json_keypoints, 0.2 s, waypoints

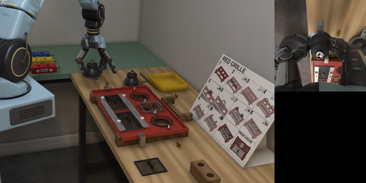R 599 321 69, 0 -1 -100, 95 -30 0, 61, tips 0 -44 176, 30 33 178, 0 40 178, -30 99 175. Camera -332 -1118 728, 59 70 -41, 78 -62 6
{"arm": {"points": [598.6, 322.0, 189.0, 560.2, 332.8, 68.8, 637.2, 308.7, 69.2], "thumb": [0.0, -44.2, 175.5], "index": [30.3, 33.5, 177.8], "middle": [0.0, 39.8, 177.8], "ring": [-30.3, 99.3, 175.0]}}

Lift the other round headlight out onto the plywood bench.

{"arm": {"points": [597.9, 327.2, 157.7, 566.9, 336.3, 37.5, 629.9, 316.6, 37.9], "thumb": [0.0, -16.4, 168.6], "index": [30.3, 12.1, 171.9], "middle": [0.0, 17.2, 172.7], "ring": [-30.3, 99.1, 175.1]}}
